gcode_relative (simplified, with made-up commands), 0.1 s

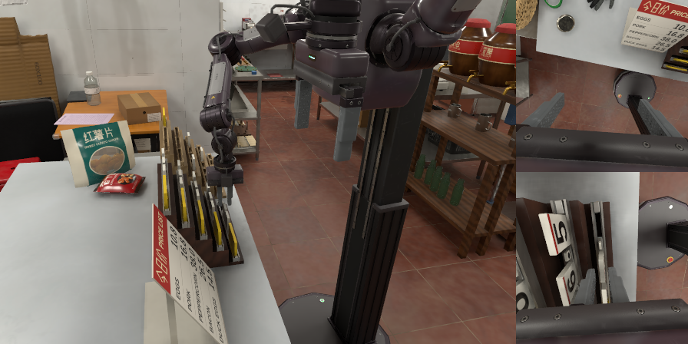R 387 -130 89, 0 0 -100, -99 11 0, 19. L 406 454 547, 0 0 -100, 0 -100 0, 110. Base. Camera 664 895 743, -31 -83 -46, -94 34 3

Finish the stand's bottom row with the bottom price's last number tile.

T1 G91 G1 X-0.4 Y-11.4 Z13.5
T2 G91 G1 X0.1 Y0.3 Z-0.2
